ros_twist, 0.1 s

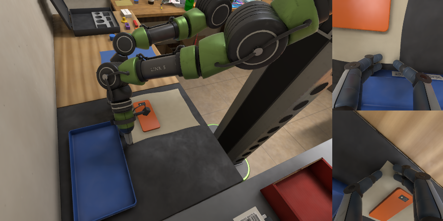R 573 -124 17, -1 -1 -100, -65 -76 2, 23, tips 0 -20 145, 12 20 147, -12 20 147. L 571 48 17, 0 -1 -100, -8 100 -1, 23, tips 0 21 145, 12 -20 147, -12 -20 147. Base. Camera 585 368 558, -27 -57 -77, -95 30 11

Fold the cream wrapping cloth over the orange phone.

right_twist: {linear: {x: 0.000, y: 0.000, z: 0.000}, angular: {x: 0.00, y: 0.00, z: 0.00}}
right_gripper: {position: 0.018}
right_thumb: {thumb_x: 0.000, thumb_y: 0.054, thumb_z: 0.008}
right_index: {index_x: 0.000, index_y: -0.047, index_z: -0.003}
right_middle: {middle_x: 0.000, middle_y: -0.046, middle_z: -0.002}
left_twist: {linear: {x: -0.002, y: -0.005, z: -0.003}, angular: {x: 0.00, y: 0.00, z: 0.00}}
left_gripper: {position: 0.018}
left_thumb: {thumb_x: 0.000, thumb_y: -0.045, thumb_z: 0.005}
left_index: {index_x: 0.000, index_y: 0.060, index_z: -0.001}
left_middle: {middle_x: 0.000, middle_y: 0.049, middle_z: -0.001}
cmd_vel: {linear: {x: 0.000, y: 0.000}, angular: {z: 0.00}}
